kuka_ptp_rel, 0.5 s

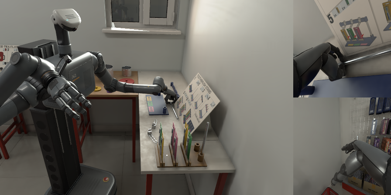R joints -30 66 80 144 -117 82 -97, 392 -375 442, 75 11 -65, 45 -81 39, 96, tips 17 -13 122, 29 106 123, 6 107 125, -18 107 121. L joints 0 34 2 96 5 -69 48, 536 512 1, 3 5 -100, -74 -67 -5, 0, tips 17 -34 107, 25 -56 109, 6 -45 64, -14 -42 56. Torso joints 638. Base. Camera 727 -860 772, -24 85 -47, 96 29 3

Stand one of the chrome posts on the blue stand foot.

R: PTP_REL {A1 -0.02, A2 -0.20, A3 0.09, A4 0.03, A5 0.07, A6 -0.03, A7 -0.15}
L: PTP_REL {A1 -1.72, A2 1.54, A3 3.08, A4 -0.34, A5 3.17, A6 2.05, A7 -2.43}
L: GRIP(0.1)
